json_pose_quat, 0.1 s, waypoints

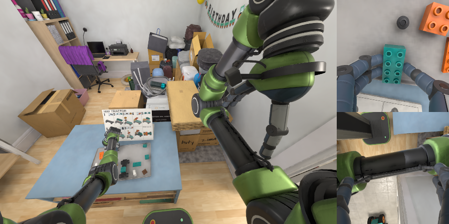R 276 -198 1501, 0 0 -100, 100 0 0, 126, tips 0 -75 146, 12 74 147, -12 74 147. L 614 418 805, 0 0 -100, -13 99 0, 29, tips 0 23 145, 12 -23 146, -12 -23 146. Base. Camera 117 -6 1703, 71 -6 -70, -8 -100 0
{"right": {"position": [0.276, -0.198, 1.501], "rotation": [0.001, -0.707, -0.707, 0.001], "gripper": 0.126, "thumb": [0.000, -0.075, 0.146], "index": [0.012, 0.074, 0.147], "middle": [-0.012, 0.074, 0.147]}, "left": {"position": [0.614, 0.418, 0.805], "rotation": [0.001, 0.066, -0.998, 0.002], "gripper": 0.029, "thumb": [0.000, 0.023, 0.145], "index": [0.012, -0.023, 0.146], "middle": [-0.012, -0.023, 0.146]}, "base": [0.000, 0.000, 0.000]}

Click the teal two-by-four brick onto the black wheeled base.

{"left": {"position": [0.614, 0.418, 0.804], "rotation": [0.002, 0.067, -0.998, 0.004], "gripper": 0.012, "thumb": [0.000, 0.009, 0.141], "index": [0.012, -0.012, 0.143], "middle": [-0.012, -0.012, 0.143]}, "base": [0.000, -0.001, 0.000]}
